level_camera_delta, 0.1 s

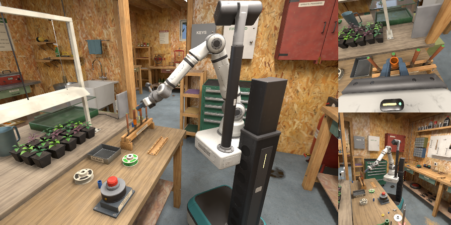R -198 369 1077, -75 56 35, 43 0 90, 20. Base. Camera 1401, 0 35 94, 100 1 0

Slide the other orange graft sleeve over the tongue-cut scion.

R503489553501507500480
